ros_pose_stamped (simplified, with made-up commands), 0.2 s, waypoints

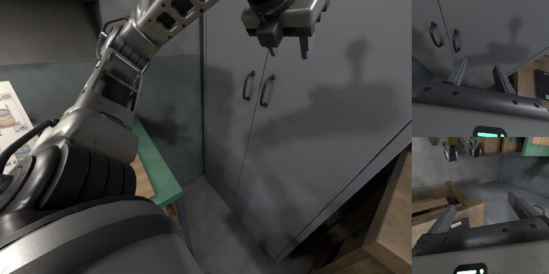R 223 -260 1137, 11 52 -85, -13 85 50, 110. L 462 208 1204, 83 0 -56, -1 -100 -1, 56. Base. Head 49 35. Camera 98 66 1222, 54 61 -58, 75 -66 0
right_pose: {position: {x: 0.2230, y: -0.2600, z: 1.1370}, orientation: {x: -0.049, y: 0.960, z: 0.266, w: 0.071}}
right_gripper: {position: 0.1100}
left_pose: {position: {x: 0.4618, y: 0.2077, z: 1.2037}, orientation: {x: -0.885, y: 0.007, z: -0.466, w: 0.004}}
left_gripper: {position: 0.0562}
base: {forward: 0.0000, left: 0.0000, turn_left: 0.000}
head: {pan: 0.848, tilt: 0.619}

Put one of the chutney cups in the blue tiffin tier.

right_pose: {position: {x: 0.2228, y: -0.2595, z: 1.1371}, orientation: {x: -0.045, y: 0.960, z: 0.265, w: 0.072}}
left_pose: {position: {x: 0.4607, y: 0.2081, z: 1.2035}, orientation: {x: -0.884, y: 0.010, z: -0.467, w: 0.004}}
base: {forward: -0.0001, left: 0.0000, turn_left: 0.215}
head: {pan: 0.833, tilt: 0.618}
